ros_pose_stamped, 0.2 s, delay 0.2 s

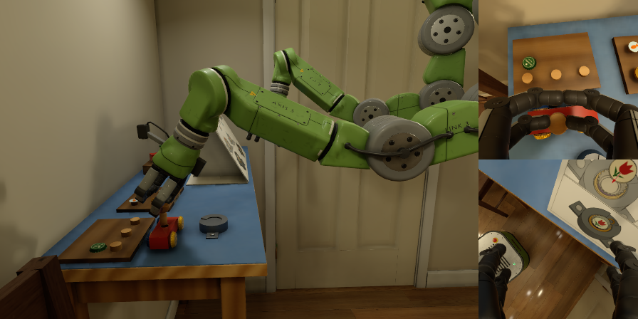R 548 -202 119, 19 23 -95, 80 -60 2, 126, tips 18 -74 147, 18 74 147, -18 74 147, -18 -74 147. L 679 282 71, 54 7 -84, 13 -99 0, 0, tips 18 11 125, 18 -2 123, -18 -16 130, -18 16 130. Base. Camera 350 776 288, 28 -93 -23, -96 -28 -3
right_pose: {position: {x: 0.5480, y: -0.2019, z: 0.1191}, orientation: {x: -0.883, y: -0.445, z: -0.140, w: 0.059}}
right_gripper: {position: 0.1261}
right_thumb: {thumb_x: 0.0184, thumb_y: -0.0739, thumb_z: 0.1467}
right_index: {index_x: 0.0184, index_y: 0.0737, index_z: 0.1467}
right_middle: {middle_x: -0.0184, middle_y: 0.0737, middle_z: 0.1467}
right_ring: {ring_x: -0.0184, ring_y: -0.0737, ring_z: 0.1467}
left_pose: {position: {x: 0.6792, y: 0.2815, z: 0.0714}, orientation: {x: -0.957, y: -0.065, z: -0.283, w: 0.017}}
left_gripper: {position: 0.0000}
left_thumb: {thumb_x: 0.0184, thumb_y: 0.0109, thumb_z: 0.1250}
left_index: {index_x: 0.0184, index_y: -0.0018, index_z: 0.1232}
left_middle: {middle_x: -0.0184, middle_y: -0.0161, middle_z: 0.1298}
left_ring: {ring_x: -0.0184, ring_y: 0.0164, ring_z: 0.1297}
base: {forward: 0.0000, left: 0.0000, turn_left: 0.000}

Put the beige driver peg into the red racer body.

right_pose: {position: {x: 0.5477, y: -0.2020, z: 0.1192}, orientation: {x: -0.882, y: -0.445, z: -0.140, w: 0.058}}
right_index: {index_x: 0.0184, index_y: 0.0736, index_z: 0.1467}
right_ring: {ring_x: -0.0184, ring_y: -0.0736, ring_z: 0.1467}
left_pose: {position: {x: 0.6786, y: 0.2817, z: 0.0634}, orientation: {x: -0.956, y: -0.065, z: -0.284, w: 0.017}}
left_gripper: {position: 0.0115}
left_thumb: {thumb_x: 0.0184, thumb_y: 0.0190, thumb_z: 0.1288}
left_index: {index_x: 0.0184, index_y: -0.0119, index_z: 0.1280}
left_middle: {middle_x: -0.0184, middle_y: -0.0112, middle_z: 0.1280}
left_ring: {ring_x: -0.0184, ring_y: 0.0115, ring_z: 0.1279}
base: {forward: 0.0001, left: 0.0001, turn_left: 0.000}
